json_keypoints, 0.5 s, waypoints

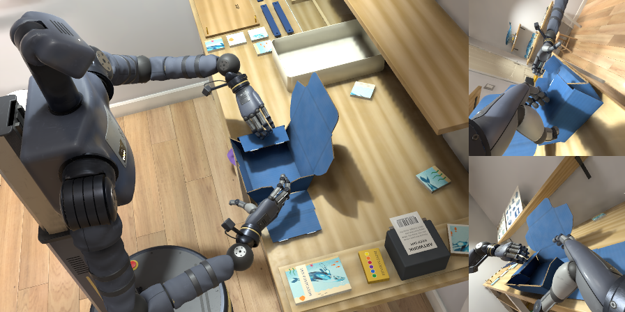R 439 -27 860, -2 99 -15, 96 6 27, 96, tips 15 -36 107, 21 129 108, 4 130 109, -12 128 106, -29 120 89. L 504 189 868, 41 -21 -89, 9 98 -19, 55, tips 15 -12 124, 21 -82 126, 4 -82 126, -13 -83 121, -27 -84 109. Base. Camera 350 -924 2030, 3 66 -75, 97 -19 -13
{"right": {"points": [440.9, -145.6, 878.0, 383.0, -30.4, 844.3, 494.5, -23.6, 875.6], "thumb": [14.8, -35.8, 107.5], "index": [21.2, 128.9, 107.6], "middle": [4.2, 129.9, 108.8], "ring": [-12.5, 128.3, 106.4], "little": [-29.0, 120.2, 89.1]}, "left": {"points": [454.7, 214.5, 974.2, 506.9, 225.9, 860.4, 500.2, 152.2, 874.9], "thumb": [15.0, -11.8, 123.9], "index": [20.9, -82.5, 125.6], "middle": [4.1, -82.0, 125.6], "ring": [-12.6, -82.6, 121.0], "little": [-27.4, -84.2, 109.0]}, "base": [0.0, 0.0, 0.000]}

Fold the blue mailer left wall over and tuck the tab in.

{"right": {"points": [482.8, -153.0, 912.6, 415.2, -40.3, 890.5, 530.2, -29.0, 900.7], "thumb": [14.8, -36.6, 106.3], "index": [21.5, 130.0, 106.6], "middle": [4.3, 130.3, 108.4], "ring": [-12.4, 131.3, 104.1], "little": [-30.6, 125.1, 83.1]}, "left": {"points": [458.1, 214.9, 960.2, 508.5, 223.6, 847.5, 503.5, 163.7, 857.1], "thumb": [15.1, -11.7, 123.9], "index": [22.1, -69.2, 125.2], "middle": [4.1, -82.2, 125.6], "little": [-26.9, -84.1, 109.8]}}
